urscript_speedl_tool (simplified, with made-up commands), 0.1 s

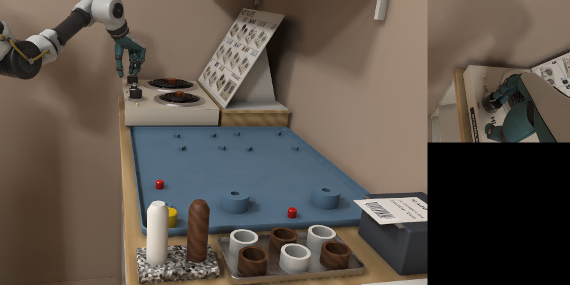R -264 258 1437, 0 100 1, 46 -1 89, 44, tips 15 17 124, 24 77 126, 6 77 126, -10 40 66, -22 39 60. Base. Camera 369, 2 32 95, 100 -6 0

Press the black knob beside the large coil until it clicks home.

speedl(in_tool([-0.006, -0.003, 0.011, 0.00, 0.00, 0.00]), a=5)
rq_move(137)
set_thumb([0.000, 0.000, 0.000])
set_index([0.000, 0.000, 0.000])
set_middle([0.000, 0.000, 0.000])
set_ring([0.000, 0.000, 0.000])
set_little([0.000, 0.000, 0.000])
set_base([0.000, 0.000, 0.00])
